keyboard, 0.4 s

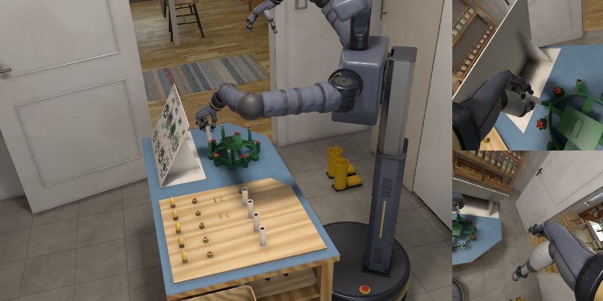R 104 680 2013, 0 100 0, -93 0 36, 96, tips 15 -12 123, 21 106 124, 4 106 125, -13 107 122, -28 104 102. L -154 1007 1757, 0 100 0, 91 0 -41, 14, tips 15 -32 125, 24 -60 125, 7 -61 125, -10 -43 56, -22 -42 51. Base. Camera 1161, -4 54 84, 100 8 0

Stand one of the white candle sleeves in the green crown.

L> f11 x13
